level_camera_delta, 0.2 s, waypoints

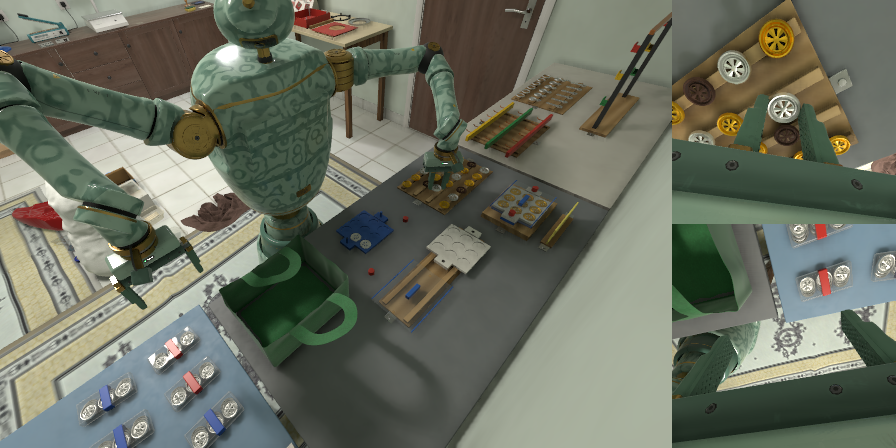R -367 525 343, 0 100 0, -73 0 -68, 110. L 302 694 811, 0 100 0, -100 0 3, 32. Base. Camera 741, -4 73 68, 100 6 0

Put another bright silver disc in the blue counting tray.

R500501499 L457496465500500500497 B500500500
